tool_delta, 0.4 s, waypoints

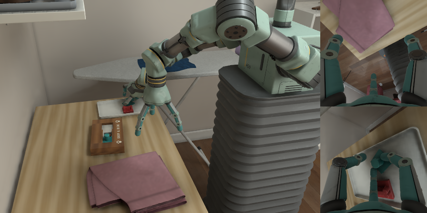R -173 751 1439, -48 76 44, 56 65 -50, 40, tips 0 -28 146, 24 14 147, -24 14 147. L -9 549 869, 0 100 0, -21 0 98, 142, tips 0 82 147, 71 -41 147, -71 -41 147. Base. Camera 1568, 0 49 87, 100 -1 0

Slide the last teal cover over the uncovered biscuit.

R501500500500500500493t500501500i495498502m505497502 L500500500500500500500 B500500500
